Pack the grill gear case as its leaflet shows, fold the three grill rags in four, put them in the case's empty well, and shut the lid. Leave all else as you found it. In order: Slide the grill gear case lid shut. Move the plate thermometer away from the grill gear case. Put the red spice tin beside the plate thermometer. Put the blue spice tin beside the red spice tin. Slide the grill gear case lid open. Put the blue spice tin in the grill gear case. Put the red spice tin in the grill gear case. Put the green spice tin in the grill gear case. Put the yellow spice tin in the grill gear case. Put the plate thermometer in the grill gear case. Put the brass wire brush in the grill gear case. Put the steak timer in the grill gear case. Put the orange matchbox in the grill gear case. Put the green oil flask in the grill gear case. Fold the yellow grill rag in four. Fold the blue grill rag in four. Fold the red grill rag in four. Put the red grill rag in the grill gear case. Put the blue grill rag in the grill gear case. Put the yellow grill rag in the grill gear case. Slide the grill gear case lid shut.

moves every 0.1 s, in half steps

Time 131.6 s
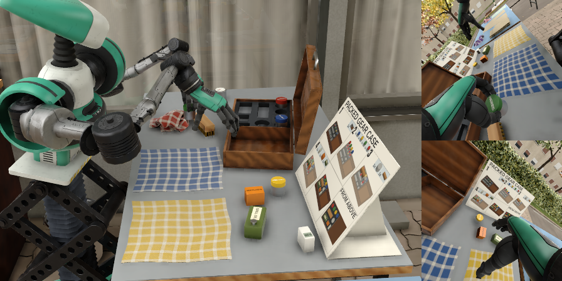C527 R497667589500600500598500479096t515488623i521606624m504606625r487607622l472604602e441635516 L476686680503600492459508591037t515480624i524430625m506428625r490457556l478458551e395680725

L569486527501472498500e533472521
L570492530501470498500
L576498532501468498500
L581498534501466498500
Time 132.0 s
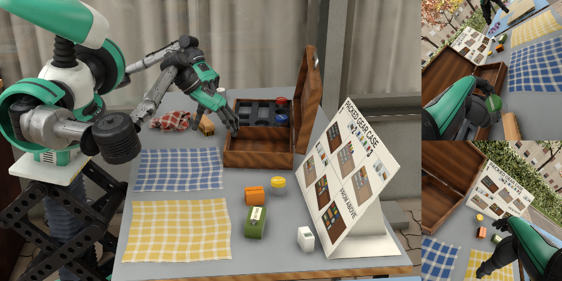C527 R497667589500600500598500479096t515488623i521606624m504606625r487607622l472604602e441635516 L491685687505600493441508580037t515480624i524430625m506428625r490457556l478458551e403674729

L582500537499464497500
L582498537499462497500
L583498535501462498500
L583498535501462496500
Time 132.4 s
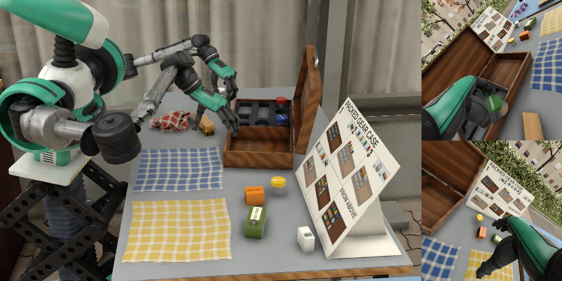C527 R497667589500600500598500479096t515488623i521606624m504606625r487607622l472604602e441635516 L508684694507600494422509562037t515480624i524430625m506428625r490457556l478458551e410667731

L585500535501462496500
L583500535501464498500e536436513
L581500534501464498500e536418513
L580500532501466496500
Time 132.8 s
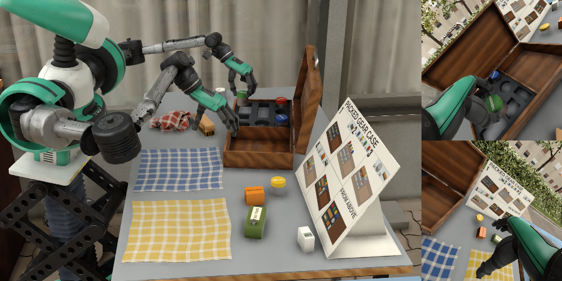C527 R497667589500600500598500479096t515488623i521606624m504606625r487607622l472604602e441635516 L525684701508600496409509540037t515480624i524430625m506428625r490457556l478458551e418654734

L577502528501470496500
L576500530501472498500e557342478
L578502526501474498500e568372459
L582506515501480498500e579420448
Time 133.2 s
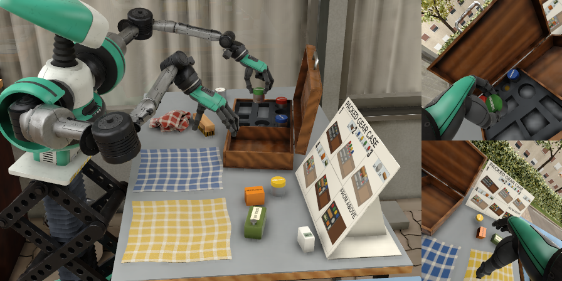C527 R497667589500600500598500479096t515488623i521606624m504606625r487607622l472604602e441635516 L541684707509600498403510523037t515480624i524430625m506428625r490457556l478458551e430625730

L584510510501484498500e578458445
L580512504501488498500e575482447
L570516502501490498500e567500452
L554522503e552512462
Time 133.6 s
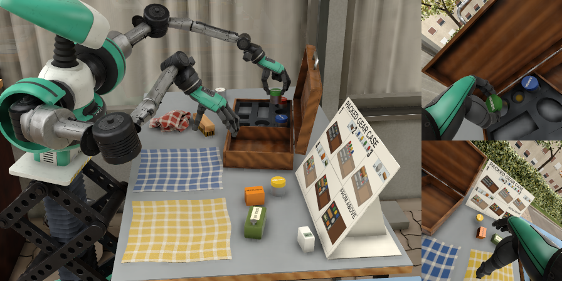C527 R498667589500600500598500479096t515488623i521606624m504606625r487607622l472604602e441635516 L557686707510600499402510515037t515480624i524430625m506428625r490457556l478458551e446620719

L537532503501496498500
L525536503
L515532501
L508522501
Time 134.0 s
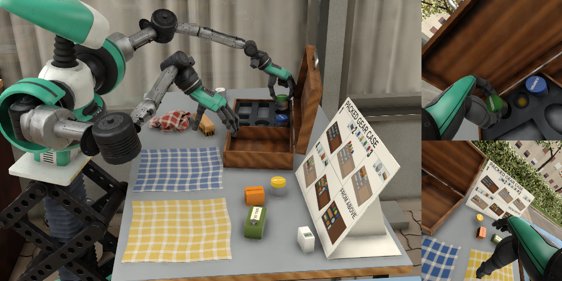C527 R497667589500600500598500479096t515488623i521606624m504606625r487607622l472604602e441635516 L562693707510599499401510514037t515480624i524430625m506428625r490457556l478458551e452624714

hold
L499502502501500498500
hold
hold
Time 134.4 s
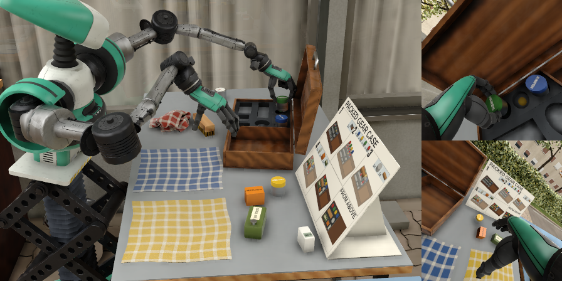C527 R497667589500600500598500479096t515488623i521606624m504606625r487607622l472604602e441635516 L562694708511599499402511514037t515480624i524430625m506428625r490457556l478458551e453624714

L500500500
L499504502
L497508501
L497512501
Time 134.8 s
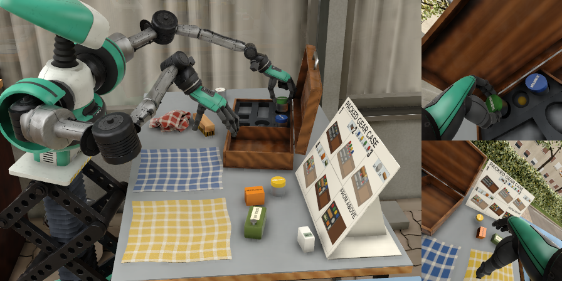C527 R497667589500600500598500479096t515488623i521606624m504606625r487607622l472604602e441635516 L562695708511599499402511514037t515480624i524430625m506428625r490457556l478458551e453625714

L497512501
L499510502
L500508500
L498508499
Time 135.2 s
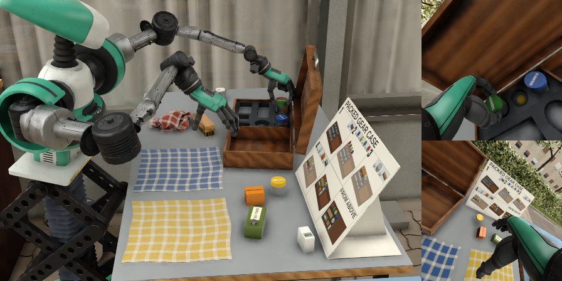C527 R497667589500600500598500479096t515488623i521606624m504606625r487607622l472604602e441635516 L562697708511599499402511514037t515481624i524430625m506428625r490457556l478458551e453626714

L500500500t500483496m501508498
hold
hold
hold
hold
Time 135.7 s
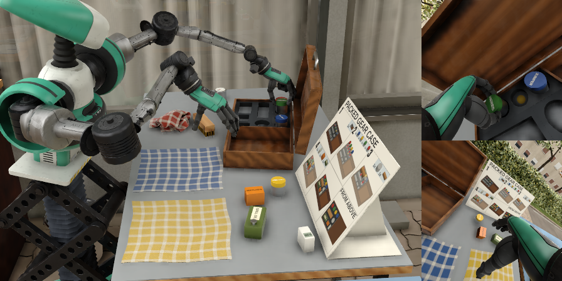C527 R497667589500600500598500479096t515488623i521606624m504606625r487607622l472604602e441635516 L562697708511599499402511514037t515481624i524430625m507428625r490457556l478458551e453626714

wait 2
L498500499
L496502499
L498504499
L498506499
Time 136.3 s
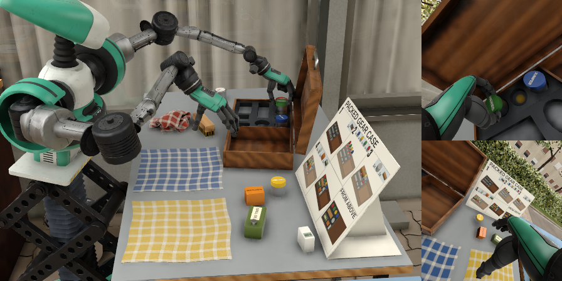C527 R497667589500600500598500479096t515488623i521606624m504606625r487607622l472604602e441635516 L561698708511599499402511514037t515481624i524430625m507428625r490457556l478458551e453626715

L500506500
L500508500
L500506500
L498506499
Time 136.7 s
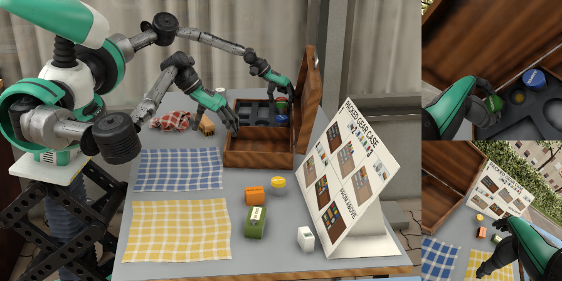C527 R497667589500600500598500479096t515488623i521606624m504606625r487607622l472604602e441635516 L561699708511599499402511514037t514481624i524430625m507428625r490457556l478458551e453627714

L498506499t502483497
L500508500
L500508500
L500508500
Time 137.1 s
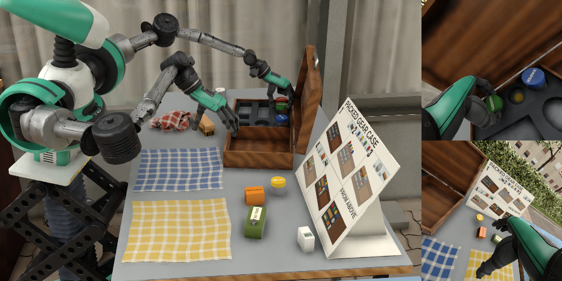C527 R497667589500600500598500479096t515488623i521606624m504606625r487607622l472604602e441635516 L561701708511599499402511514037t515481624i524430625m507428625r490457556l478458551e453627714

L498508499
L498510499
L497512501
L499500502
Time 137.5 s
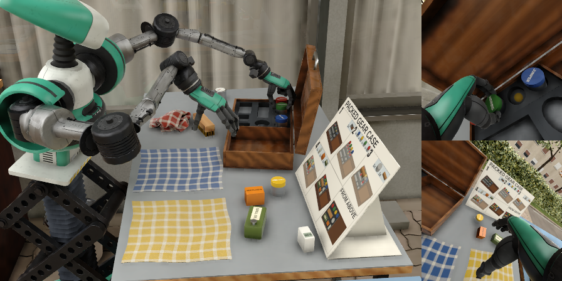C527 R497667589500600500598500479096t515488623i521606624m504606625r487607622l472604602e441635516 L561701708511599499402511514037t514480624i524430625m507428625r490457556l478458551e454628714

hold
L500500500
hold
Lt503483497
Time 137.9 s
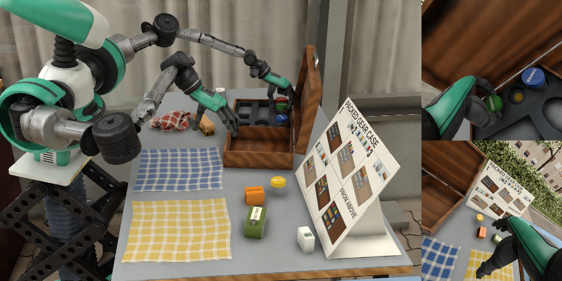C527 R497667589500600500598500479096t515488623i521606624m504606625r487607622l472604602e441635516 L561701708511599499402511514037t515481624i524430625m507428625r490457556l478458551e454627714

hold
Lt501491499i499504499m500504499
Lt499500500i500501500m500501500
Lt499501500i500499500m500499500
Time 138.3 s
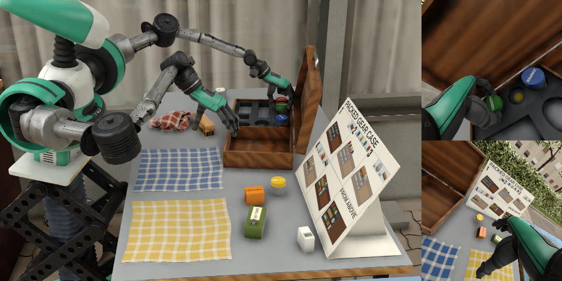C527 R497667589500600500598500479096t515488623i521606624m504606625r487607622l472604602e441635516 L561701708511599499402511514038t515481624i524429625m507427625r490457556l478458551e454627714

Lt500501500i500498500m500498500
Lt500502500i500497500m500498500
Lt500503500i500497500m500497500
Lt500504500i500494500m500495500r500500503l501502502
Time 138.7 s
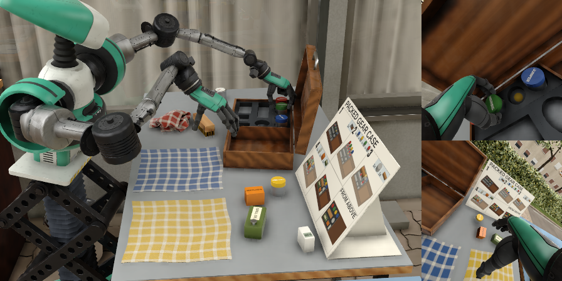C527 R497667589500600500598500479096t515488623i521606624m504606625r487607622l472604602e441635516 L561701708511599499402511514045t515484624i524426625m507424626r490457556l478458551e454627714

Lt500502500r500501504l501503503
Lm499498500r500502507l501502505
hold
Lr500500504l500500503
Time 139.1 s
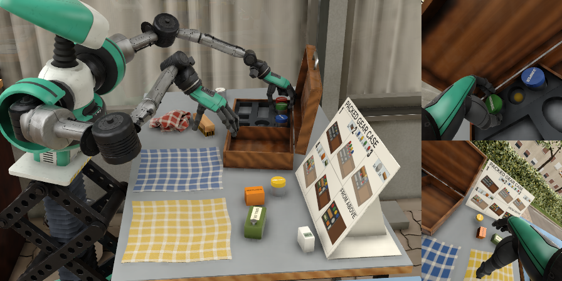C527 R497667589500600500598500479096t515488623i521606624m504606625r487607622l472604602e441635516 L561701708511599499402511514050t515486624i524422625m506421626r490459563l479461556e454627714

Lr500500502
Lr500500502l500500502
hold
Lt500499500r500500502l500500502
hold
R497504501504500501500
R494510504509498505500
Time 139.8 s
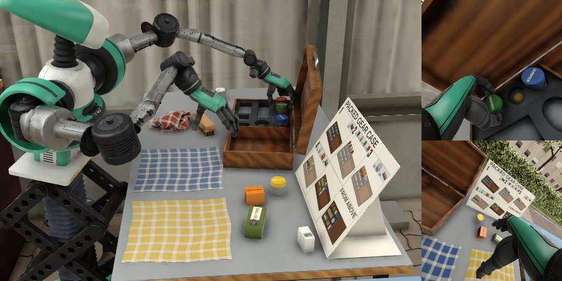C527 R497667589499600502598502480096t515488623i521606624m504606625r487607622l472604602e441635516 L561701708511599499402511514049t515485624i524421625m506421626r490459566l478461559e454627714

R489518507514498509500e493506489
R483524511519496513500e489506483
R478530513525496518500e485512477
R472534518532498522500e482518474
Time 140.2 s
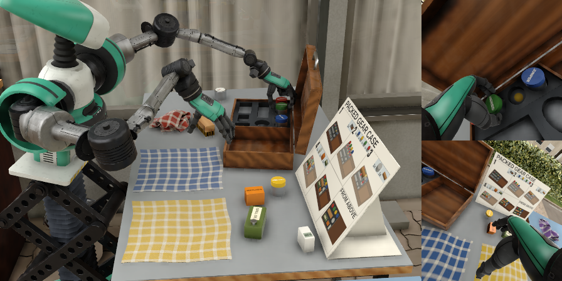C527 R493673593488598516597515483096t515488623i521606624m504606625r487607622l472604602e439637513 L561701708511599499402511514049t515485624i524421625m506421626r490459566l478461559e453627714

R465532521540500525500e477520470
R463518525548508531500e475522469
R467500526556516533500e473524469
R471484528563524538500e469526467
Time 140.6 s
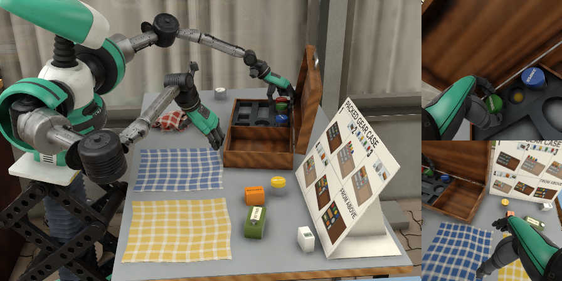C527 R485675599471582550590540486096t515488623i521606624m504606625r487607622l472604602e434642507 L561701708511599499402511514049t515485624i524421625m506421626r490459566l478461559e454627714

R474468525568528542500e466526466
R480450520572532548500e463526467
R490436511575538551500e457528465
R502422501580542555500e452526463
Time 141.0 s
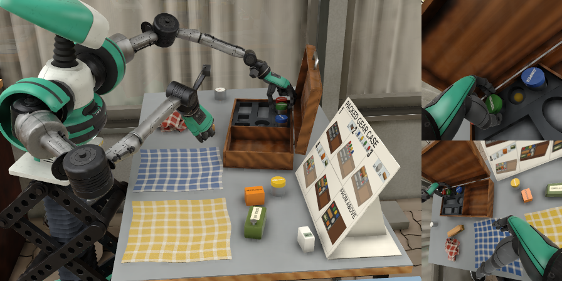C527 R482663604469535589569573495096t515488623i521606624m504606625r487607622l472604602e427647500 L561701708511599499402511514049t515485624i524421625m506421626r490459566l478461559e454627714

R514412484582546560500e449524464
R529404462585550563500e443522464
R544400437588554568500e438520465
R558404413589556571500e435518468
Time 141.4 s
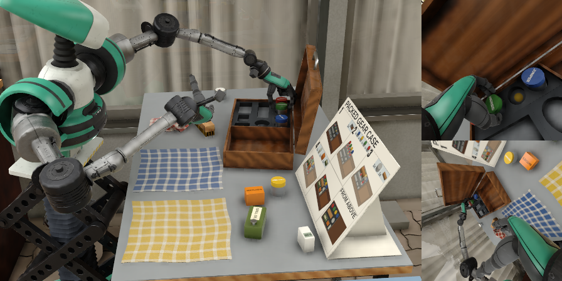C527 R490641596504469595534590527096t515488623i521606624m504606625r487607622l472604602e416651493 L561701708511599499402511514049t515485624i524421625m506421626r490459566l478461559e454627714

R569414387591556572500e434514470
R576428362592558574500e433508473
R578450339594558575500e431504474
R573472320594558575500e428496476
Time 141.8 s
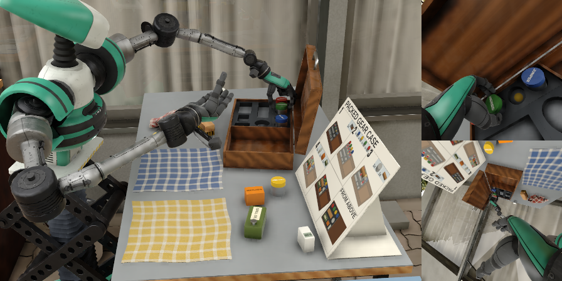C527 R508627565562438549512568572096t515488623i521606624m504606625r487607622l472604602e402652487 L561701708511599499402511514049t515485624i524421625m506421626r490459566l478461559e454627714

R562498308595558573500e428494480
R546520304595558573500
R529540306595558571500
R509560314592560568500
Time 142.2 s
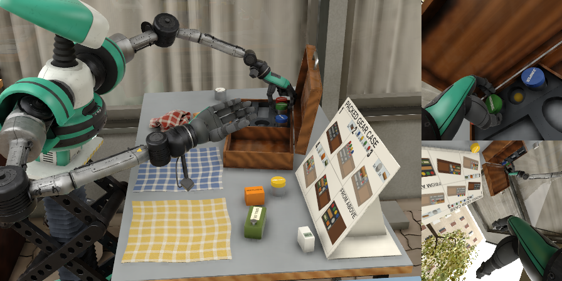C527 R517634523594470482525518595096t515488623i521606624m504606625r487607622l472604602e388649483 L561701708511599499402511514049t515485624i524421625m506421626r490459566l478461559e454627714

R487576327589558565500
R472572345591556559500
R461550368595552550500
R456530392596548540500
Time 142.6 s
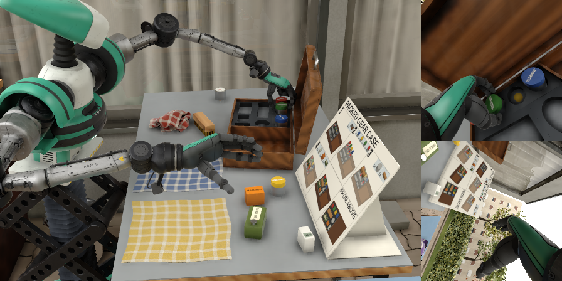C527 R510649491579531448560476577096t515488623i521606624m504606625r487607622l472604602e377642482 L561701708511599499402511514049t515485624i524421625m506421626r490459566l478461559e454627714

R452518416595544533500
R453510438590542527500
R455500454583538522500
R451520459568536529500
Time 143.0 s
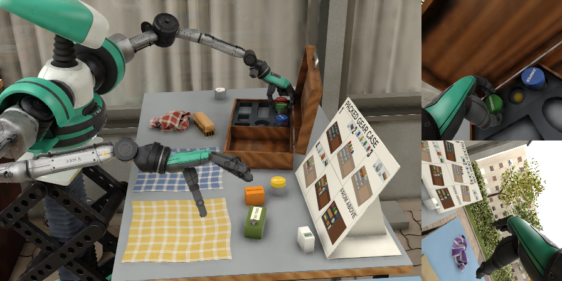C527 R500652480556573461583454532096t515488623i521606624m504606625r487607622l472604602e370637483 L561701708511599499402511514049t515485624i524421625m506421626r490459566l478461559e454627714

R444544462552532538500
R439556469542528543500
R439550482537524539500
R443540492532520535500e489472507
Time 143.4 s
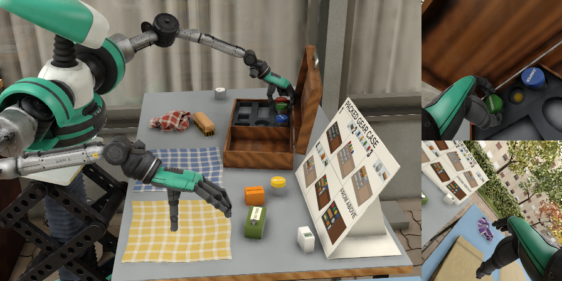C527 R486664475526594479596474504096t515488623i521606624m504606625r487607622l472604602e367634483 L561701708511599499402511514049t515485624i524421625m506421626r490459566l478461559e454627714

R447530500529516532500e492438510
R453524506526512529500e497444509
R462514510521510525500e500466506
R469508508518508520500e497486503
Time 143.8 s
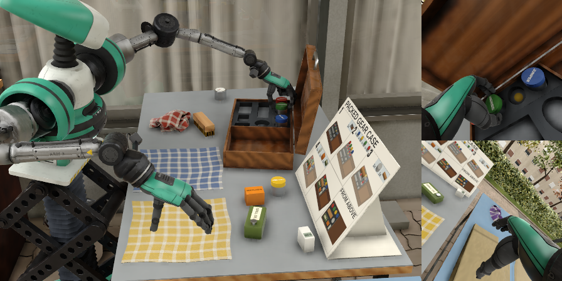C527 R477668477507600494599493492096t515488623i521606624m504606625r487607622l472604602e365625485 L561701708511599499402511514049t515485624i524421625m506421626r490459566l478461559e454627714

R475508506515506516500e499490502
R483506505509504510500
R490504503504502506500
hold
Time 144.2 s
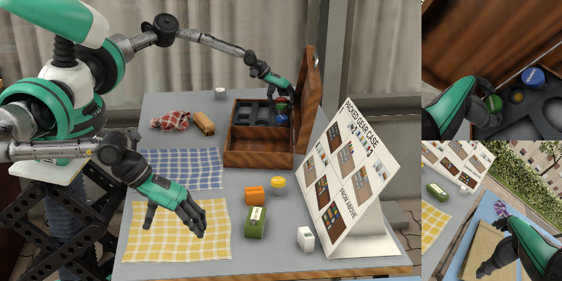C527 R473669478500600500599500489096t515488623i521606624m504606625r487607622l472604602e365623485 L561701708511599499402511514049t515485624i524421625m506421626r490459566l478461559e454627714

hold
hold
L498486499
L498470499
L496458500
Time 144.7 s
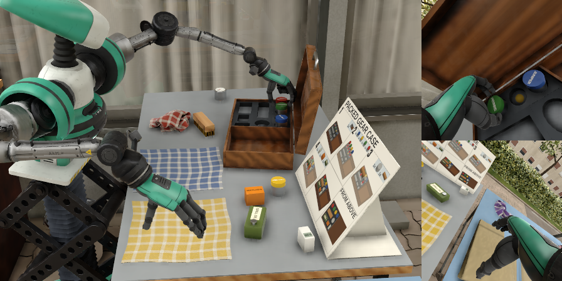C527 R473669478500600500599500489096t515488623i521606624m504606625r487607622l472604602e365623485 L561698708511599499402511514049t515485624i524421625m506421626r490459566l478461559e453626715

L490454498t500501500i499498500m500499500
L473452492
L458450487t500503500i500497500m500498500
L446450480
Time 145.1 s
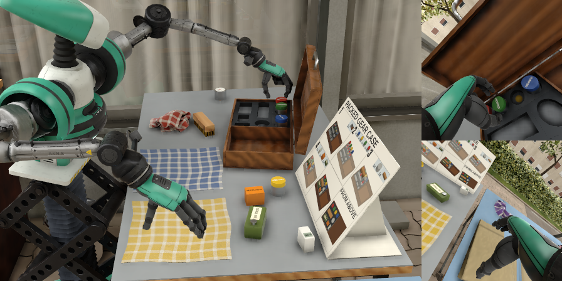C527 R473669478500600500599500489096t515488623i521606624m504606625r487607622l472604602e365623485 L555688706511599499402511514053t515487624i524419625m506420626r490459566l478461559e447620718

L439454475499502502500i500498500m500498500
L435464468499502504500m500498500
L433474463499502504500t500502500i500498500m500497500
L425482453500504506500m500498500e447482521
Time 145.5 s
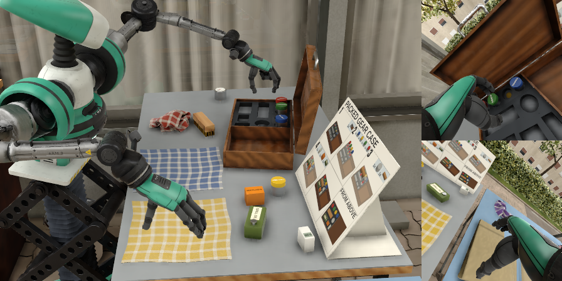C527 R473669478500600500599500489096t515488623i521606624m504606625r487607622l472604602e365623485 L542681699510599499402511515057t515489624i524417625m506417626r490459566l478461559e435615724

L419484449500504506500t500503500i500498500m500498500e446482519
L417484446500504506500e447484517
L421484449500504506500m500498500e451482512
L429488455500504506500i500499500e460478504
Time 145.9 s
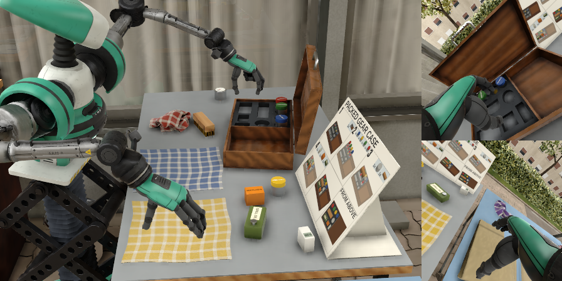C527 R473669478500600500599500489096t515488623i521606624m504606625r487607622l472604602e365623485 L525678689507600499402507518061t515491624i524416625m506415626r490459566l478461559e424611728

L441492463500504504500t500501500e468478499
L458494474
L472496483500502504500
L486496493
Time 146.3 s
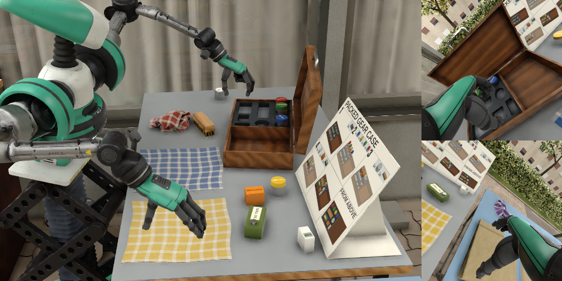C527 R473669478500600500599500489096t515488623i521606624m504606625r487607622l472604602e365624485 L517677684505600499402505519062t515492624i524415625m506415626r490459566l478461559e419607728

L495498496
hold
L500500500
B500500501
B500504507
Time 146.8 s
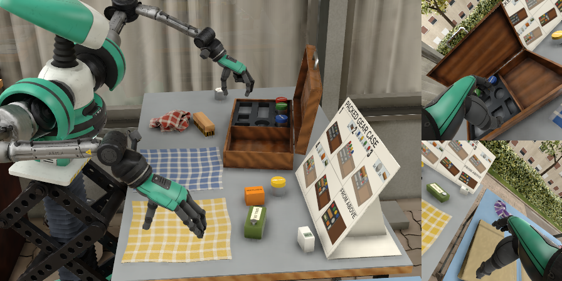C527 R473669478500600500599500490096t515488623i521606624m504606625r487607622l472604602e365624485 L517676684505600499402505519062t515492624i524415625m506415626r490459566l478461559e418607728

B499510520
B499518535
L501504509498500499500 B498525549
B497531560
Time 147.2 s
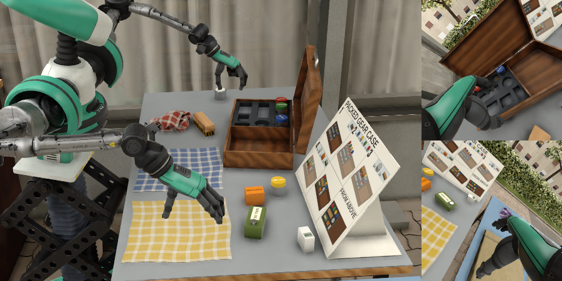C527 R486670493500600500600500498096t515488623i521606624m504606625r487607622l472604602e378624491 L511676702505600500401505511062t515492624i524415625m506415626r490459566l478461559e409607737

B496535569
L497498501 B496538575
B496539578
B496539577
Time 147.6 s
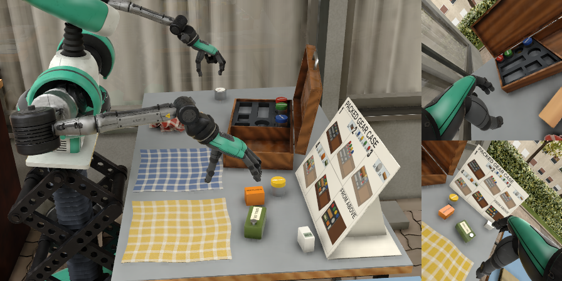C527 R509669533500600500598500519096t515488623i521606624m504606625r487607622l472604602e403624509 L490677743505600500401505490062t515492624i524415625m506415626r490459566l478461559e383607756

B496537572
B497533564
B498527554
B499521542
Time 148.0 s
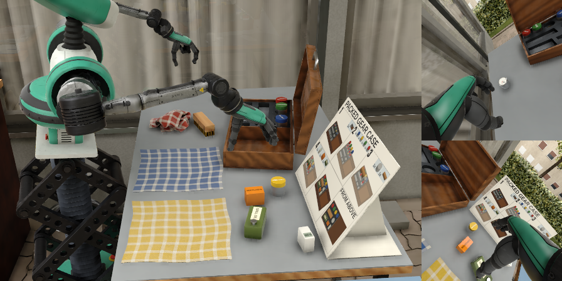C527 R522669573500600499593500537096t515488623i521606624m504606625r487607622l472604602e423624529 L465677776505600501404505472062t515492624i524415625m506415626r490459566l478461559e357608768

B499514528
hold
hold
hold
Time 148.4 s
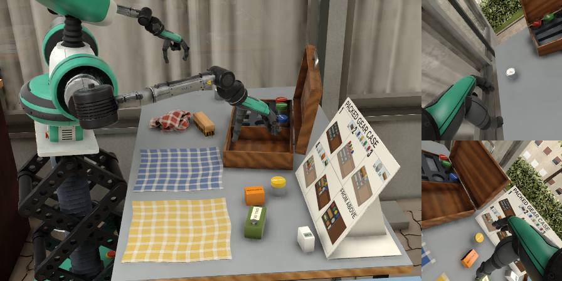C527 R524669583500600499591500541096t515488623i521606624m504606625r487607622l472604602e428624535 L457677783505600501406505467062t515492624i524415625m506415626r490459566l478461559e350608770

hold
L499500502
hold
hold
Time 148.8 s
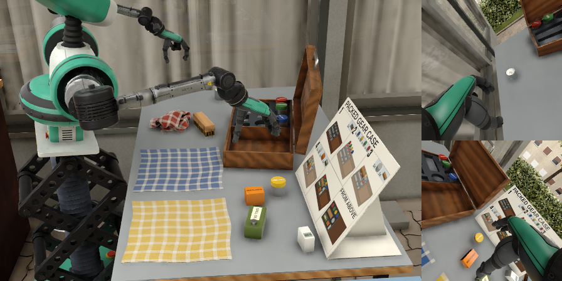C527 R525669583500600500591500541096t515488623i521606624m504606625r487607622l472604602e428624535 L457677783505600501406505467062t515492624i524415625m506415626r490459566l478461559e350607770

hold
hold
hold
hold
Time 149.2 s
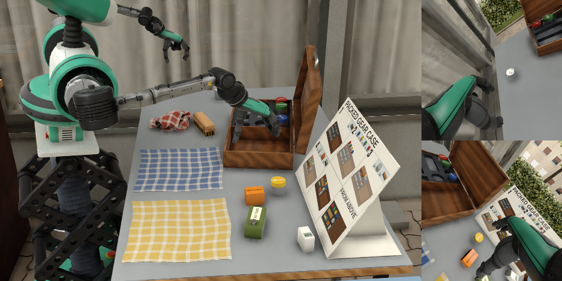C527 R525669583500600500591500541096t515488623i521606624m504606625r487607622l472604602e427624535 L458676783505600501406505467062t515492624i524415625m506415626r490459566l478461559e350607770

hold
Ri501500500r500492501l500498501
Ri502500500m501500500r500462496l502480507
Rm502500500r502437471l505448498
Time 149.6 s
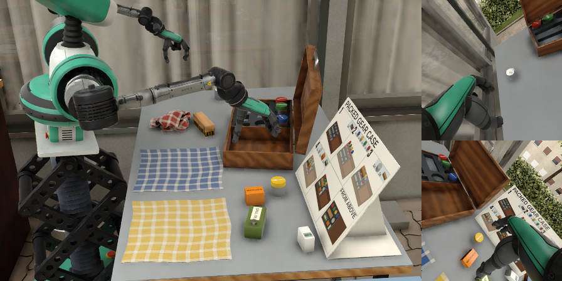C527 R525669583500600500591500541096t515488623i522605624m504606625r487595623l472599605e427624535 L458677783505600501406505467062t515492624i524415625m506415626r490459566l478461559e350607770

Ri502500500m502500500r502445450l507437471
Rr502471451l505457452
Rr501494471
hold
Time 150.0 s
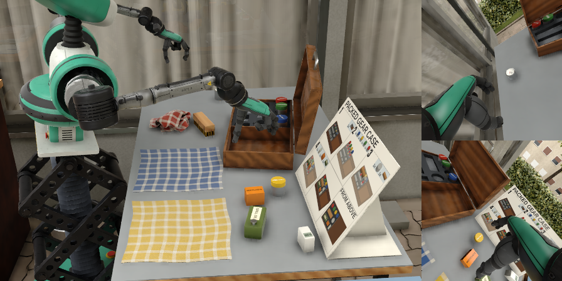C527 R525669583500600500591500541096t515488623i524605624m506606625r489540570l478538565e427623535 L458677783505600501406505467062t515492624i524415625m506415626r490459566l478461559e350607770

Rr501501497
R502502501500502500500t500501500i500499500m500499500l501500498
R508508503501506498500
R514516503501512496500i500497501r500500499
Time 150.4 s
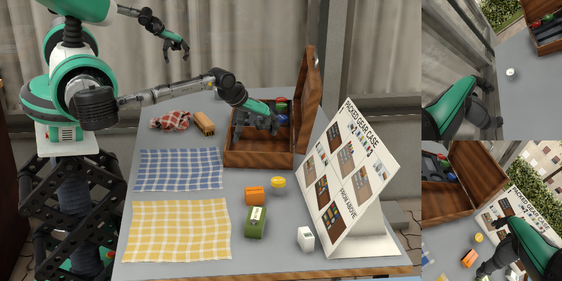C527 R525670583501600500592500540096t515488623i524604624m506606625r490540567l479539560e428624535 L458676783505600501406505467062t515492624i524415625m506415626r490459566l478461559e350607770

R519522505501518496500t500503501m500496500
R525528507501524496500t500507501i500494501m500495500
R531534509502528494500m500495500
R535538509500532494500t500507501i500495500m500495500
